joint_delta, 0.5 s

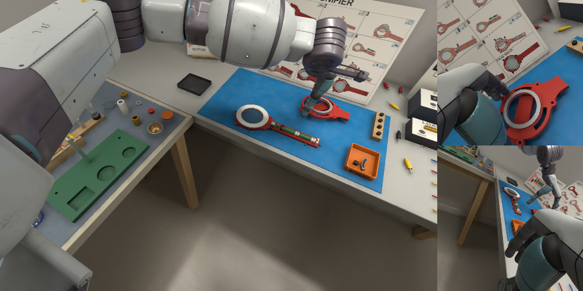R joints 60 91 -43 116 128 -50 -60, 541 -379 69, 1 19 -98, 39 90 18, 38, tips 21 29 153, 30 87 155, 6 87 154. L joints 117 30 -97 98 53 -66 69, 812 -7 55, -1 0 -100, -99 15 1, 119, tips 21 14 151, 30 -129 153, 5 -131 154. Torso joints 420. Base. Camera 208 33 500, 53 27 -80, 46 -89 0

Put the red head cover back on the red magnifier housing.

R499500499500501501499500t500501500i500500500m500500500 L495463505456498505495500t500501500i500500500m500500500
